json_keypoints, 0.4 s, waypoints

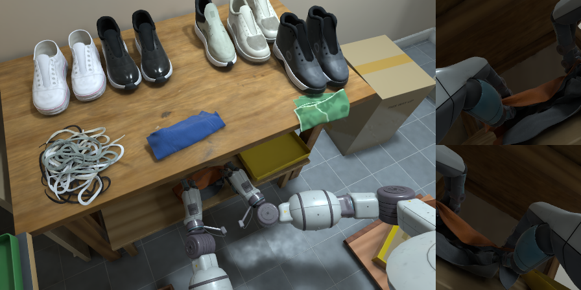R 856 49 418, 83 12 -54, 53 8 84, 0, tips 21 43 153, 30 62 155, 6 62 154. L 863 207 417, 84 -12 -54, -53 7 -84, 0, tips 22 -48 152, 30 -66 154, 6 -65 154. Base. Camera 342 345 1495, 50 -25 -83, -43 -90 1
{"right": {"points": [756.2, 34.3, 483.1, 850.8, 48.3, 409.9, 861.5, 49.8, 426.8], "thumb": [21.3, 42.9, 153.1], "index": [29.6, 61.5, 154.5], "middle": [5.7, 62.2, 153.9]}, "left": {"points": [762.4, 221.4, 481.2, 857.3, 207.8, 408.4, 867.9, 206.3, 425.3], "thumb": [22.2, -47.8, 152.5], "index": [30.4, -66.3, 154.4], "middle": [5.7, -64.6, 153.7]}, "base": [0.0, 0.0, 0.000]}

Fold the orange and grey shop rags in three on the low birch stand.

{"right": {"points": [745.7, 35.9, 478.4, 837.6, 49.6, 401.9, 849.1, 51.2, 418.7], "thumb": [23.0, 61.9, 147.1], "index": [28.6, 49.0, 149.7], "middle": [6.2, 56.9, 151.2]}, "left": {"points": [754.3, 223.0, 476.5, 846.5, 210.1, 400.1, 857.7, 208.5, 416.5], "thumb": [23.4, -62.7, 147.5], "index": [29.0, -55.3, 150.6], "middle": [6.2, -60.9, 151.8]}, "base": [0.1, 0.0, 0.000]}
